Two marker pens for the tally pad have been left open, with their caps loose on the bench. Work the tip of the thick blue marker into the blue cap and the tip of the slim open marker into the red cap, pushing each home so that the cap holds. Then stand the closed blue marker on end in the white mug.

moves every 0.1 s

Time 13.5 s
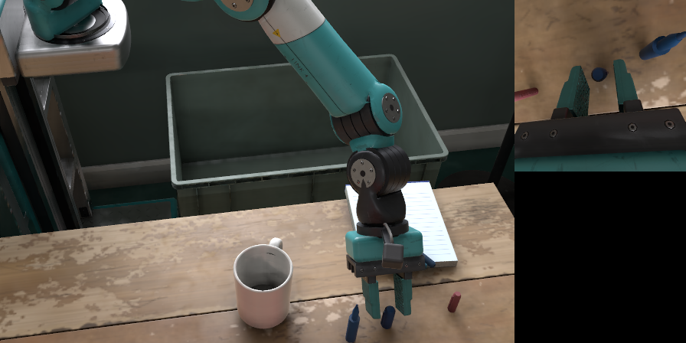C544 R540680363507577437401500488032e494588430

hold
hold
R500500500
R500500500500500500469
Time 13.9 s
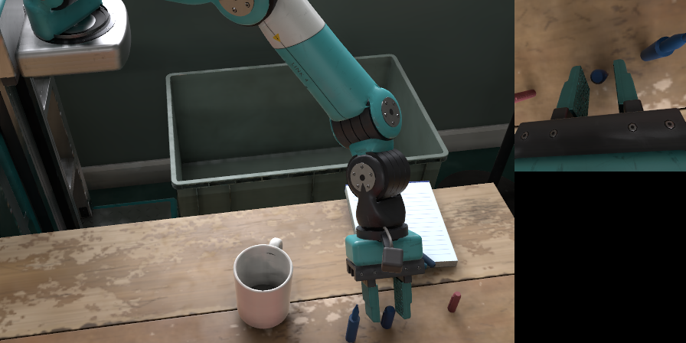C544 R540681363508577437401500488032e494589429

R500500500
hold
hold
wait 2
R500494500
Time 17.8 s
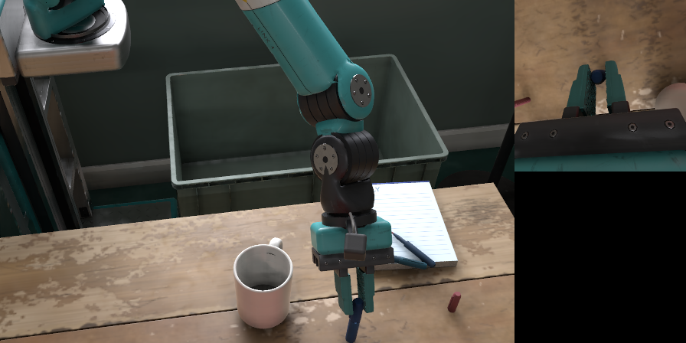C544 R526667357508577437401501488016e486572425

R499508501
R499510501
R500511500501500501500
R500500500501500500500
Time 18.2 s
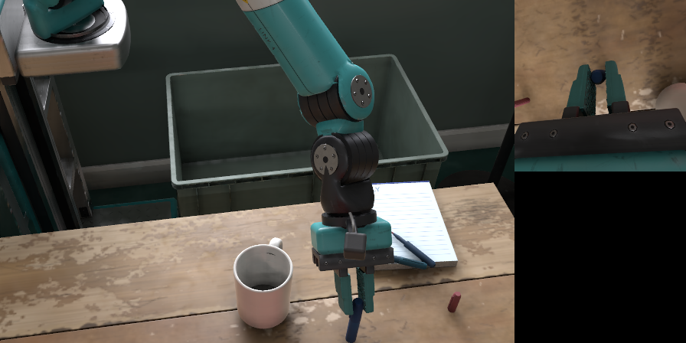C544 R527668357507577436401500488016e487573425

R499500500501500500500
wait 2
R500501500
hold
R500501500500500501518
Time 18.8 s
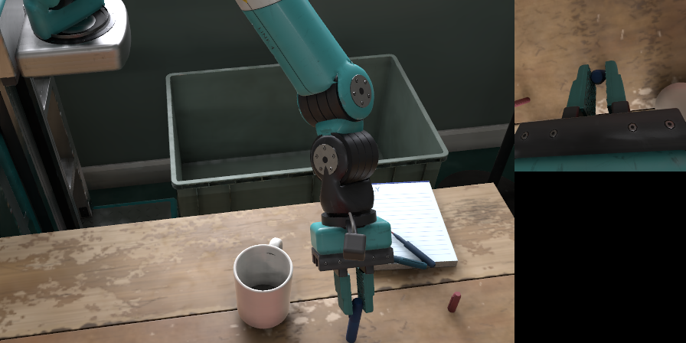C544 R526668357508577437401500488016e486573425

hold
hold
hold
R500498500
R499494501
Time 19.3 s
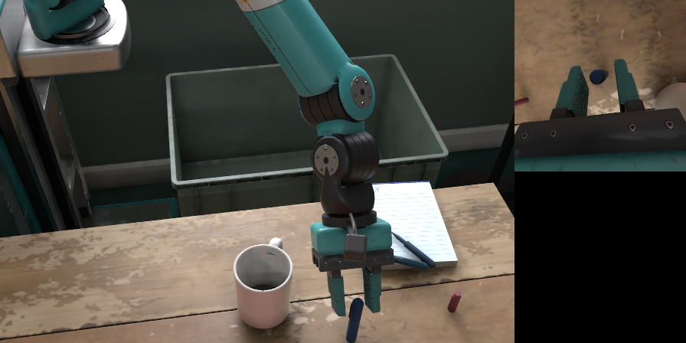C544 R526668357507577437401500488034e486573425

R500490503501501499500
R501486504501502498500
R502485507502505495503
R503485510503510491500
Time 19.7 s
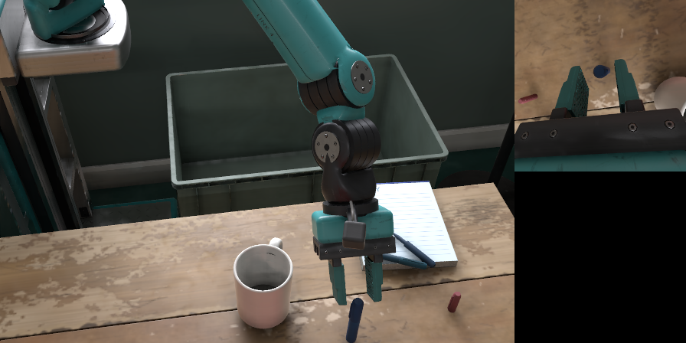C544 R527663359508578438400504492034e485568427

R506490514505516487500
R509497517507522483500
R510503519509526480500
R510505520510528478500
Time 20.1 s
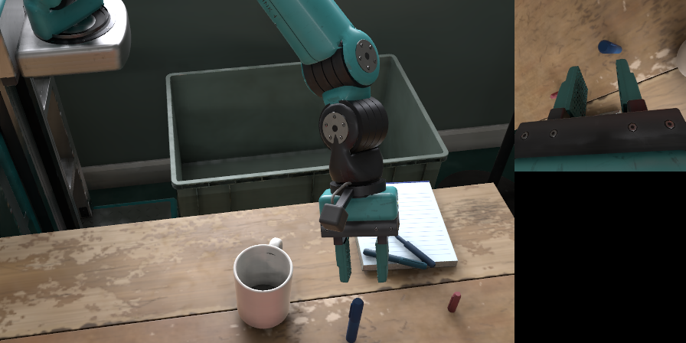C544 R530661365509581443406526522037e485565430

R510505521510530478503
R510506520510530479500
R511506520511531480500
R510506520511531481500
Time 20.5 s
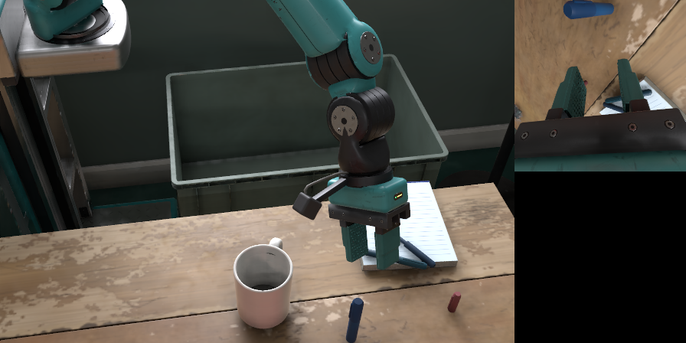C544 R534663374511586451437544563040e487565432

R511506521511531481503
R511506521511532482500
R511506521511533483500
R510506520511532484500
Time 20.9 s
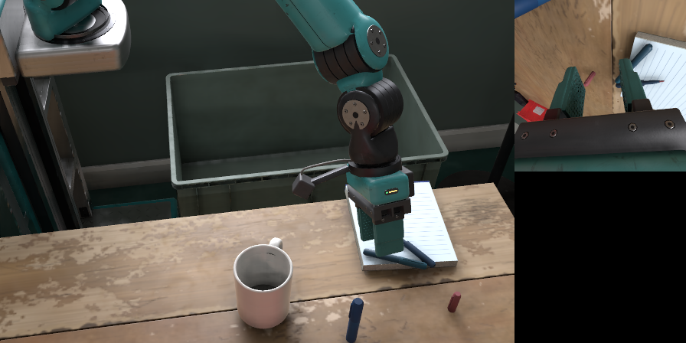C544 R539666383513590459485543589043e488565434

R510506520512533484503
R511506521512533485500
R511506520512533486500
R511506520512534486500
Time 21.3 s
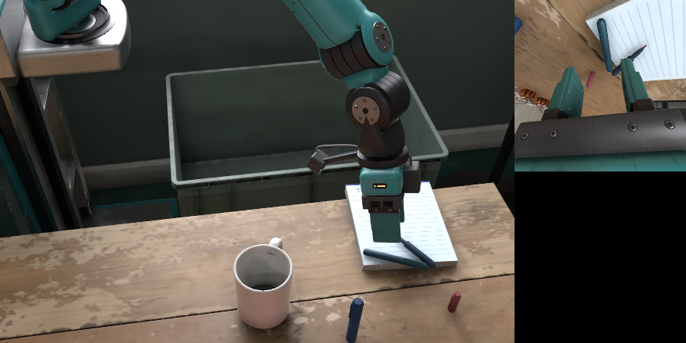C544 R543668391516593467536526590046e490566436

R509506519512532488500
R508505518511528490500
R507504514509523492500
R505502509506516495500
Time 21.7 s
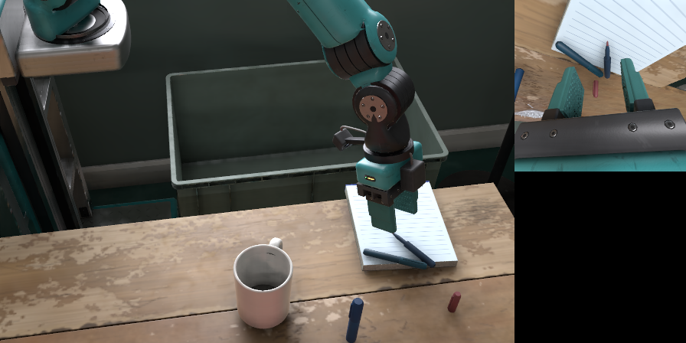C544 R547670398518595475572505569046e491567438

R503501505504509497500
R501500503502504498500
hold
R500500500
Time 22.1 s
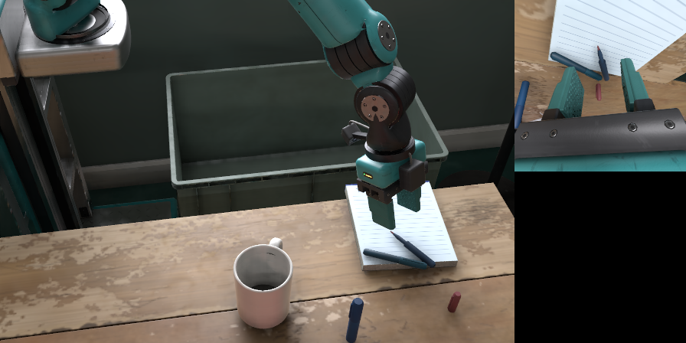C544 R548671400519595476578500562046e491567438

hold
R501501498499500500494
R503502496497500498500
R507504492494500495480
